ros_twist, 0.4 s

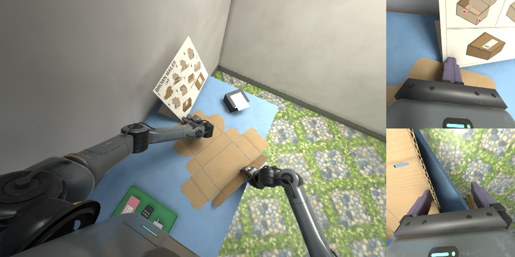R 402 -222 812, 3 5 -100, -37 -93 -6, 94. L 522 267 833, 19 80 -57, 97 -23 1, 0. Base. Camera 210 28 1673, 32 18 -93, 49 -87 0

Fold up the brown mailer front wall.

right_twist: {linear: {x: 0.000, y: 0.000, z: 0.000}, angular: {x: 0.00, y: 0.00, z: 0.00}}
right_gripper: {position: 0.094}
left_twist: {linear: {x: 0.000, y: 0.000, z: 0.000}, angular: {x: 0.00, y: 0.00, z: 0.00}}
left_gripper: {position: 0.000}
cmd_vel: {linear: {x: 0.000, y: 0.000}, angular: {z: 0.000}}
